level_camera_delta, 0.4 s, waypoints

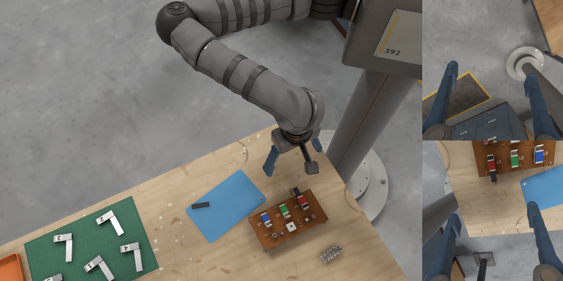R 139 920 403, 7 100 3, -91 7 -42, 124. L 870 778 216, 0 100 0, -95 0 30, 124. Camera 1925, -6 89 44, 100 7 0

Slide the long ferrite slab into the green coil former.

R490499495497500507500 L500500500
